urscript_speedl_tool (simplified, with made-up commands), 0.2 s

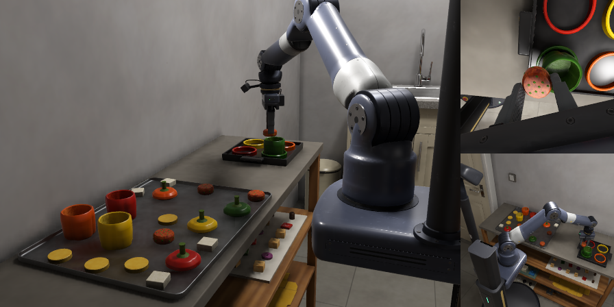R 126 337 1443, 0 100 -1, -1 1 100, 40. Base. Camera 461, -1 28 96, 100 3 0

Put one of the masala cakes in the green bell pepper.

speedl(in_tool([-0.062, 0.140, 0.045, 0.00, 0.02, 0.18]), a=5)
rq_move(163)
set_base([0.000, 0.000, 0.00])
